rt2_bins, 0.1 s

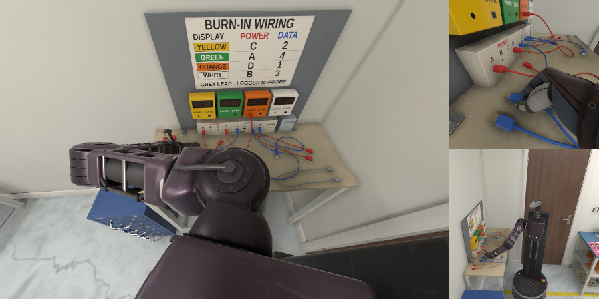R 312 -515 13, 15 -62 -77, -97 -23 0, 4, tips 13 27 105, 13 50 106, 6 37 59, -9 34 53, -18 33 48. Base. Head -78 52. Camera 67 -75 605, 13 -60 -79, -98 -21 0

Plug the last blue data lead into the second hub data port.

0 128 128 139 128 128 128 255 127 125 130 127 131 130 128 128 127 128 128 128 127 128 127 128 128 128 128 128
